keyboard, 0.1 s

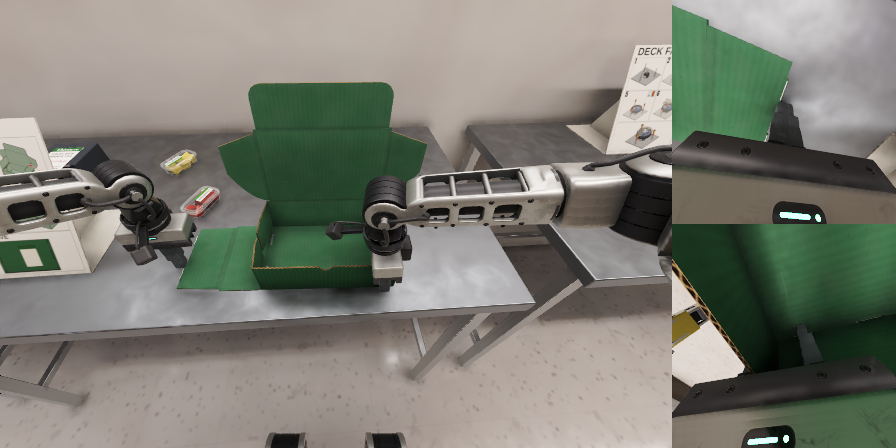R 95 461 273, 12 99 2, 0 -2 100, 35. L -331 464 312, -3 100 0, -99 -3 -14, 0. Base. Head 0 48. Camera 476, 0 74 67, 100 0 0

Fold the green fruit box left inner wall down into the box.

L> d1 r1 k1
